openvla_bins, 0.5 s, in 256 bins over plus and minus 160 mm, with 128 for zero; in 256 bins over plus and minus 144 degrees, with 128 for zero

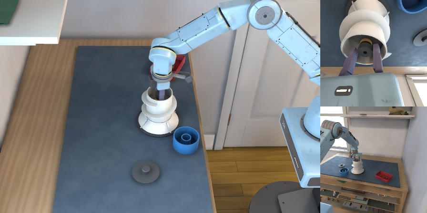R 3 -34 1497, -4 72 69, 25 67 -69, 39. Base. Camera 1158, 4 -72 -69

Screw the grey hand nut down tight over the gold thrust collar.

137 120 136 130 90 92 137 128 128 128
